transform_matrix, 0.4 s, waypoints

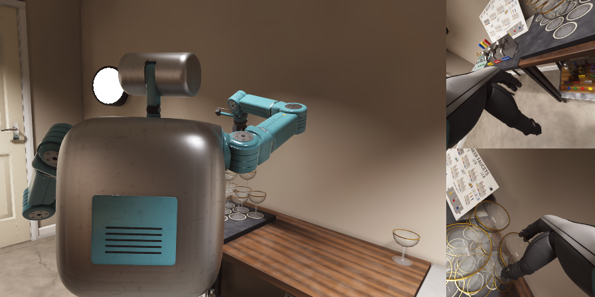R 604 -282 349, 1 1 -100, 94 -34 1, 77, tips 16 2 125, 21 95 127, 4 92 126. L 347 115 91, 0 0 -100, -100 0 0, 88, tips 15 5 124, 21 -98 125, 4 -98 125. Base. Camera -766 -152 555, 99 -4 -16, -4 -100 4
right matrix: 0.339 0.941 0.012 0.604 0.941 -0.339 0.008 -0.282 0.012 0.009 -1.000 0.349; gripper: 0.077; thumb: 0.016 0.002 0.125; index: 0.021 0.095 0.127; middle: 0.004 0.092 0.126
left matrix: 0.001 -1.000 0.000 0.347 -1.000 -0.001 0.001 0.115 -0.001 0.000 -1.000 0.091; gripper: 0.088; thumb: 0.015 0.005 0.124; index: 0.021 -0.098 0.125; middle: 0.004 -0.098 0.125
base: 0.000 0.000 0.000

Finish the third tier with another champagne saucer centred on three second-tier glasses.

right matrix: 0.337 0.940 0.052 0.612 0.940 -0.340 0.041 -0.277 0.056 0.035 -0.998 0.339; gripper: 0.063; thumb: 0.016 0.008 0.126; index: 0.021 0.093 0.128; middle: 0.004 0.090 0.126
